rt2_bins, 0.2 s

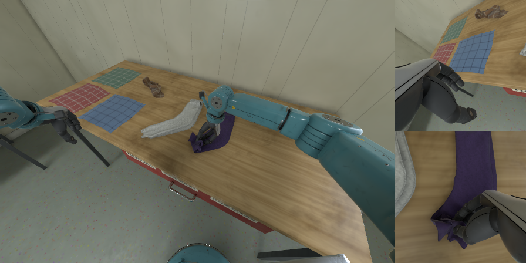R 541 -45 838, -14 71 -69, 14 -67 -72, 0, tips 13 44 122, 23 56 125, 4 58 125. L 516 380 952, 0 0 -100, -95 -30 1, 50, tips 15 -14 124, 21 -79 125, 4 -79 125. Base. Head -5 48. Camera 165 -7 1314, 67 -6 -74, -9 -100 0

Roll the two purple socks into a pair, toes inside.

0 129 125 123 137 131 128 255 128 128 128 128 128 128 128 128 128 128 128 128 128 128 128 122 128 128 128 128 128 128 128 128 128 128 128 128 128 128
